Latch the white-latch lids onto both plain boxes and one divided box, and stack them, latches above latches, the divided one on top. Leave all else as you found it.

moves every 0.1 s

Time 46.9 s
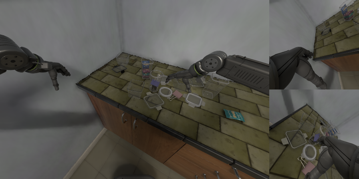C545 R557594349505600495426507567081t512475594i518604595m503604596r490605593l476601575e617549277 L417574336500600500502500400081t513510603i518411604m503410605r489410602l476412586e374541251 E500545

R500490499500499500500
R497480498500497500500
R490473497501488501500
R482472495501479501500
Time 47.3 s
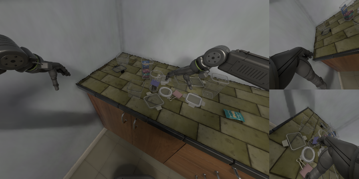C545 R555588348505600496421506561081t512475594i518604595m503604596r490605593l476601575e616548277 L417574336500600500502500400081t513510603i518411604m503410605r489410602l476412586e374541251 E500545

R475485494501470502500
R470502493501464502500
R468518493501462503500
R468528493501461503500e479516526
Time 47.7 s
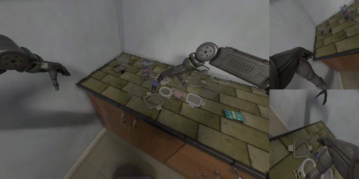C545 R545589346504600499403504524081t512475594i518604595m503604596r490605593l476601575e612549284 L417574336500600500502500400081t513510603i518411604m503410605r489410602l476412586e374541251 E500545

R468534493501461504500e476518527
R468537493501461504500e472518529
R469539493500463503500
R472539494500466503500e468517527
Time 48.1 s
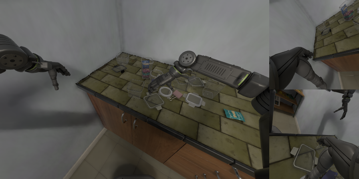C545 R534601344500600500402500479081t512475594i518604595m503604596r490605593l476601575e603555293 L417573336500600500502500400081t513510603i518411604m503410605r489410602l476412586e374541251 E500545

R480533495500475502500e475512519
R488526496500485502500e484507511
R495515497
hold
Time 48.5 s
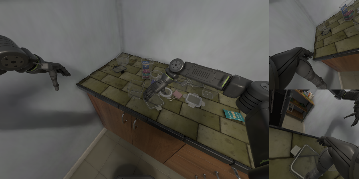C545 R530611343498600499408498461081t512475594i518604595m503604596r490605593l476601575e596559298 L417574336500600500502500400081t513510603i518411604m503410605r489410602l476412586e374542251 E500545

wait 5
R501499499
hold
hold
R501506498500499500500
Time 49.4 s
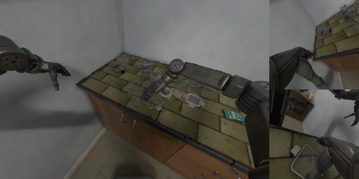C545 R530611343498600499408498462081t512475594i518604595m503604596r490605593l476601575e596559298 L417574336500600500502500400081t513510603i518411604m503410605r489410602l476412586e374541251 E500545

R501513498
R502521497500499499500
R502525497
R501523498
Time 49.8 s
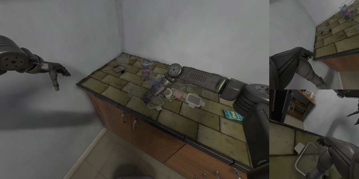C545 R530618343499600499408499461081t512475594i518604595m503604596r490605593l476601575e596562298 L417574336500600500502500400081t513510603i518411604m503410605r489410602l476412586e374541251 E500545

R501519498
hold
hold
R500501499
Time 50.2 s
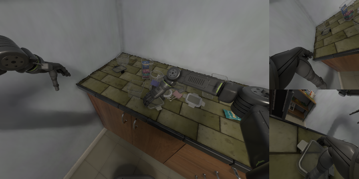C545 R530622343499600499408499461081t512475594i518604595m503604596r490605593l476601575e595565298 L417574336500600500502500400081t513510603i518411604m503410605r489410602l476412586e374541251 E500545

hold
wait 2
Rt500505503i499494504m500493504r500495504l501495505
Rt500511507i499488508m500488508r500489507l501490509
Rt500511507i500488508m500487508r500488508l500489509
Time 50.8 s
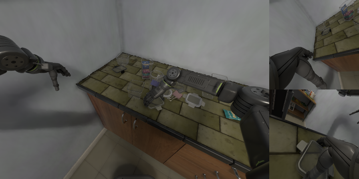C545 R530622343499600499408499461081t512478597i518600599m503602600r490599597l477594581e595565298 L417574336500600500502500400081t513510603i518411604m503410605r489410602l476412586e374542251 E500545

Rt501507505i500497502m500494503r500494504l500496503
Rt501502500i500498500m500498498r500499500
Rt500504500i500497500r500498500
Rt499504501i500496501m500501498
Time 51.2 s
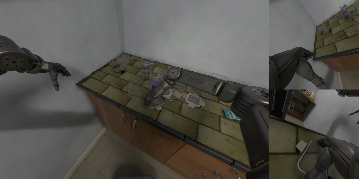C545 R530622343498600499408498461081t514479597i518600599m503599599r489598598l476592583e595565298 L417574336500600500502500400081t513510603i518411604m503410605r489410602l476412586e374541252 E500545

Rt498503501i500496501m501500500r500499500
Ri500496500m500499500
hold
Ri500494501
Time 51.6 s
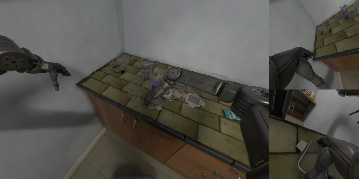C545 R530622343499600499408499461081t513480598i518599598m503600599r489599597l476592582e595565298 L417574336500600500502500400081t513510603i518411604m503410605r489410602l476412586e374541251 E500545

hold
R501499499
R501490499
R501478499
R501461499t497501500m500498501r501498501e504482499
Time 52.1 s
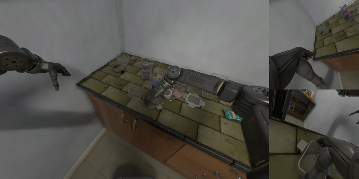C545 R530620343499600499408499461081t513480598i518599598m503599599r489599597l476592582e596564298 L417574336500600500502500400081t513510603i518411604m503410605r489410602l476412586e374541251 E500545

R501448498e504470500
R500439498e503464500 Le501501502
R500436498500501500500
R498434500500504501500
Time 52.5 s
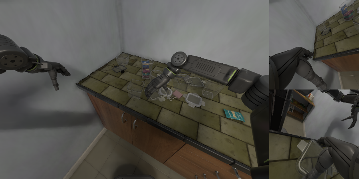C545 R530599343499600500408499461081t511480598i518599598m503599599r490599597l476592582e597552297 L417573336500600500502500400081t513510603i518411604m503410605r489410602l476412586e374541251 E500545

R496437502500509501500t500501500
R491448505500520500500
R487463508500531500500e503478495
R483479510500538500500e504481494
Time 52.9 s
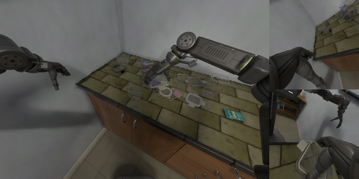C545 R527581345499600500402499480081t512480598i518599598m503599599r490599597l476592582e598544296 L417574336500600500502500400081t513510603i518411604m503410605r489410602l476412586e374541251 E500545

R482491511500541501500e504484494
R482500511500541501500e502485495
R482503512500541501500
R481504512501541501500
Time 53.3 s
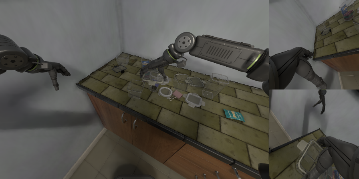C545 R521579349499600500404499528081t512480598i518599598m503599599r490599597l476592582e599538294 L417574336500600500502500400081t513510603i518411604m503410605r489410602l476412586e374541251 E500545

R481504512501541501500
R481504511501541501500t499500500r499498501
R481504511501541501500m501497502e475471506
R481504512501541500500
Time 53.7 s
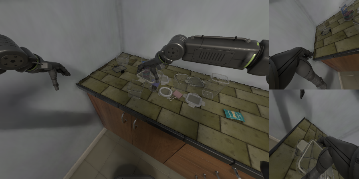C545 R515580353499600500425499566081t512480598i518599598m503599599r490599598l476592582e594530295 L417574336500600500502500400081t513510603i518411604m503410605r489410602l476412586e374541251 E500545

R481504512501541500500
R481504512501542500500
R481504512501542500500m500498500r501498501
R481505512501542500500e450488515
